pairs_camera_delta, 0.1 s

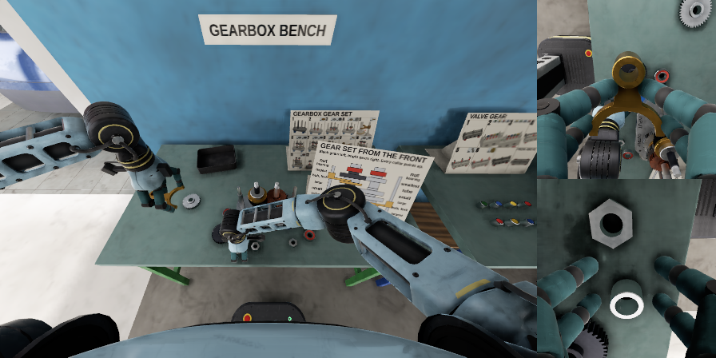R -102 268 691, 0 62 78, 0 78 -62, 45, tips 19 -31 131, 19 31 131, -19 32 131, -19 -32 131. L -269 47 483, 0 62 79, 0 -79 62, 15, tips 19 17 129, 19 -14 128, -19 -37 131, -19 38 131. Base. Head 0 52. Camera 728, 0 -62 -78

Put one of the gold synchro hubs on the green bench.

R: position x=+0 y=-15 z=-18 grip=+1 thumb thumb_x=+0 thumb_y=-2 thumb_z=+0 index index_x=+0 index_y=+2 index_z=+0 middle middle_x=+0 middle_y=+0 middle_z=+0 ring ring_x=+0 ring_y=-1 ring_z=+0 | L: position x=+0 y=+0 z=+0 rotation rx=+0.0 ry=-0.1 rz=+0.1 grip=-15 thumb thumb_x=+0 thumb_y=-3 thumb_z=-1 index index_x=+0 index_y=+5 index_z=-2 middle middle_x=+0 middle_y=+22 middle_z=-4 ring ring_x=+0 ring_y=-23 ring_z=-4 | base forward=+0 left=+0 turn_left=+0.0
